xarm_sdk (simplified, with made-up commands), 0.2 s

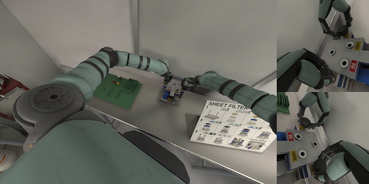R 590 -12 157, 0 0 -100, 73 69 0, 29, tips 7 19 104, 19 59 105, 4 62 105. L 572 116 157, 0 0 -100, -92 38 0, 21, tips 18 -22 104, 19 -54 105, 3 -57 105. Base. Head 33 54. Camera 56 41 674, 50 32 -81, 54 -84 0
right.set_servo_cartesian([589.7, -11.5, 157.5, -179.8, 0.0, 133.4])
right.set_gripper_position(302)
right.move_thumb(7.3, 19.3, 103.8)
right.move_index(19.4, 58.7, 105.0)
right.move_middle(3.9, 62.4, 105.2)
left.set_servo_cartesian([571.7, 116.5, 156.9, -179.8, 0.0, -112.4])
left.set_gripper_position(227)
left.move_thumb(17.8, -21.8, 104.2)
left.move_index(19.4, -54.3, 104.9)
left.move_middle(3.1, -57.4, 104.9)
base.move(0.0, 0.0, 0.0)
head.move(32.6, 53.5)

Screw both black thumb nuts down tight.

right.set_servo_cartesian([590.7, -13.0, 157.3, -179.6, 0.4, 133.6])
right.set_gripper_position(351)
right.move_thumb(7.8, 15.4, 103.8)
right.move_index(18.4, 62.2, 105.0)
right.move_middle(3.9, 66.0, 105.2)
left.set_servo_cartesian([573.1, 117.2, 157.3, -179.8, 0.0, -114.5])
left.set_gripper_position(70)
left.move_thumb(8.9, -46.9, 94.2)
left.move_index(17.3, -37.8, 98.7)
left.move_middle(4.3, -48.1, 101.6)
head.move(32.5, 53.5)
